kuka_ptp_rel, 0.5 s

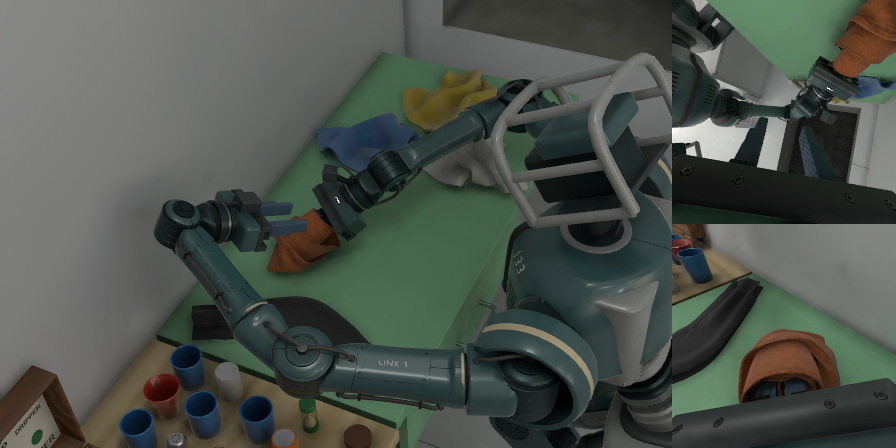R joints 78 41 -86 103 -127 33 -162, 580 -40 829, 62 60 -51, 77 -61 21, 5. L joints 95 25 -76 51 150 -102 101, 507 76 1011, -48 -77 -42, 85 -53 0, 40. Torso joints 220. Base. Camera -221 1115 2174, 38 -62 -68, -89 -46 -8

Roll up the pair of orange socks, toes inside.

R: PTP_REL {A1 0.87, A2 3.11, A3 1.32, A4 3.49, A5 0.58, A6 -1.20, A7 -0.24}
R: GRIP(6.4)
